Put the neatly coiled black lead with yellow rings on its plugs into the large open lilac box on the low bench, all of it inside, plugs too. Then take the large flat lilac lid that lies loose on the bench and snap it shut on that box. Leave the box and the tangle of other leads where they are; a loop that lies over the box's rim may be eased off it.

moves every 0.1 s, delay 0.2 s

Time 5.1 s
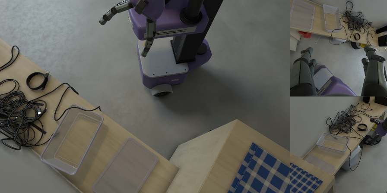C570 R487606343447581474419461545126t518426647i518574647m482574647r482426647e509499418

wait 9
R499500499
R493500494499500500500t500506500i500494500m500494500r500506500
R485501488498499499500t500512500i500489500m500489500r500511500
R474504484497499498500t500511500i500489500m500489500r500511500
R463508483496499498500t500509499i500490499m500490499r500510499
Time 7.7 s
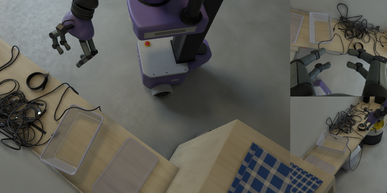C570 R438627336457580459414478546047t518463639i518526631m482526631r482474631e492504396

R463524510495498497500t500507498
R457524507494498497500t500505500
R453523502494498497500t500505500
R452523500495498497500
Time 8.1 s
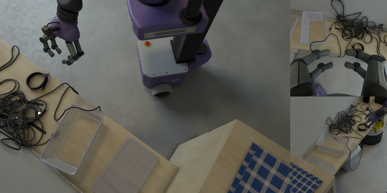C570 R421638339462578451412486545031t518475631i518522631m482522631r482478631e465513398

R452522500495498497500
R452522500494498497500
R454522499494498498500
R458523499495499498500
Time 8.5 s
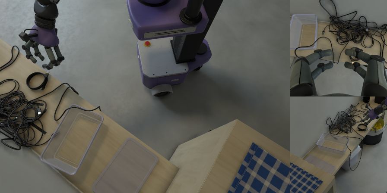C570 R402647339467577445410493543028t518478631i518522631m482522631r482478631e447524406

R463525498496499498500
R474526497497499499500
R485527495498499499500
R492528494
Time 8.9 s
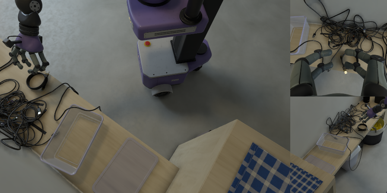C570 R383659338471574439409499542028t518478631i518522631m482522631r482478631e427548421

R495528495
R498523495
R498518497e496511488
R499510499e498505492
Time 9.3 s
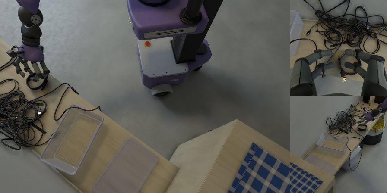C570 R381671335472573438409500541028t518478631i518522631m482522631r482478631e422559419

Re500500497
hold
hold
hold
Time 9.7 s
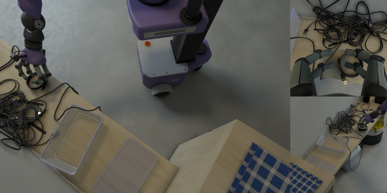C570 R380674335472573438409500541028t518478631i518522631m482522631r482478631e421561417

hold
R500501500
R498506498
R496512495500499500500
R495518494500498500500
R495522494500498500500
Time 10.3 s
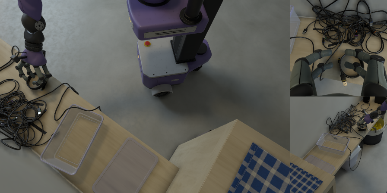C570 R380676334472573438409500541028t518478631i518522631m482522631r482478631e421562416

R496523495500498500500
R498520497
R499517499
R500513500
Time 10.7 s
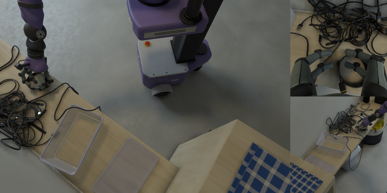C570 R378685331474573437408500538028t518478631i518522631m482522631r482478631e418573416

R500507500
R500502500
hold
hold
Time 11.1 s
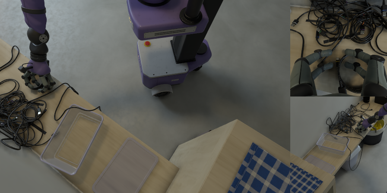C570 R378690331474573437408500538028t518478631i518522631m482522631r482478631e417578416

hold
R500502500
R500504500
R500505500
R500504500
R500504500
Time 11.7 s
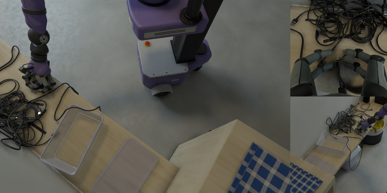C570 R378691331474573437408500538028t518478631i518522631m482522631r482478631e417580416

R501506501
R501500500
Rm500501501
R500500500
